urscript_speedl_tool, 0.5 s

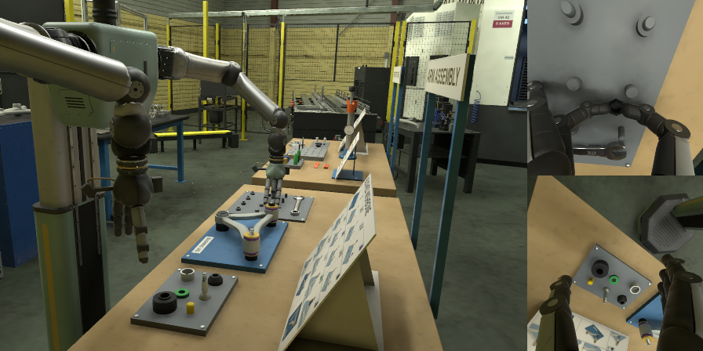R -254 350 813, -1 100 0, -47 -1 88, 126, tips 0 -75 145, 23 74 147, 0 74 147, -23 74 147. L 60 498 1630, -1 100 0, 16 0 99, 15, tips 0 18 128, 23 -98 133, 0 -14 130, -23 -98 133. Base. Camera 499, 1 24 97, 100 -3 0

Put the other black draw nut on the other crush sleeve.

speedl(in_tool([-0.001, 0.000, 0.000, 0.00, 0.00, 0.00]), a=5) # right
rq_move(0) # right
set_thumb([0.000, 0.000, 0.000]) # right
set_index([0.000, 0.000, 0.000]) # right
set_middle([0.000, 0.000, 0.000]) # right
set_ring([0.000, 0.000, 0.000]) # right
speedl(in_tool([0.000, -0.017, -0.102, 0.00, 0.00, 0.00]), a=5) # left
rq_move(255) # left
set_thumb([0.000, -0.002, -0.001]) # left
set_index([0.000, 0.010, 0.007]) # left
set_middle([0.000, 0.003, 0.000]) # left
set_ring([0.000, 0.010, 0.007]) # left
set_base([0.000, 0.000, 0.000])
